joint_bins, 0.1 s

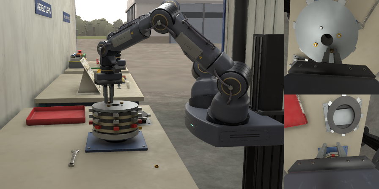R joints 9 26 4 90 -24 64 -84, 488 -297 1038, 0 1 -100, -100 0 0, 33. L joints -31 58 3 67 -21 68 -29, 518 -72 1001, 0 0 -100, 95 31 0, 12. Torso joints 571. Base. Camera 520 1378 1289, -10 -98 -18, -99 10 0

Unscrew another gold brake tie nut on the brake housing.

128 128 128 128 128 128 128 77 123 128 119 128 136 127 168 18 128 128 128 128
